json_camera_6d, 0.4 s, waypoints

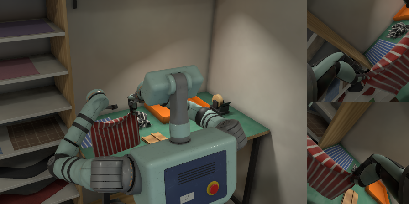R -101 43 1634, -11 81 57, -47 -55 69, 0, tips 13 25 104, 16 36 103, 3 36 103. L -274 82 1546, -11 82 57, 47 55 -69, 0, tips 13 -26 104, 18 -37 104, 4 -37 104. Base. Camera 1013, 2 -90 -44
{"right": {"position": [-0.101, 0.043, 1.634], "rotation": [-0.875, 0.190, -0.445, -0.470, -0.549, 0.691], "gripper": 0.000, "thumb": [0.013, 0.025, 0.104], "index": [0.016, 0.036, 0.103], "middle": [0.003, 0.036, 0.103]}, "left": {"position": [-0.274, 0.082, 1.546], "rotation": [0.875, -0.194, 0.444, 0.472, 0.545, -0.693], "gripper": 0.000, "thumb": [0.013, -0.026, 0.104], "index": [0.018, -0.037, 0.104], "middle": [0.004, -0.037, 0.104]}, "base": [0.000, 0.000, 0.000]}

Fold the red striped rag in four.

{"right": {"position": [-0.089, 0.055, 1.612], "rotation": [-0.875, 0.190, -0.445, -0.470, -0.549, 0.691], "gripper": 0.000, "thumb": [0.014, 0.039, 0.100], "index": [0.016, 0.029, 0.100], "middle": [0.004, 0.035, 0.102]}, "left": {"position": [-0.262, 0.094, 1.524], "rotation": [0.875, -0.194, 0.444, 0.472, 0.545, -0.693], "gripper": 0.000, "thumb": [0.014, -0.041, 0.100], "index": [0.017, -0.029, 0.100], "middle": [0.004, -0.035, 0.103]}, "base": [0.000, 0.000, 0.000]}
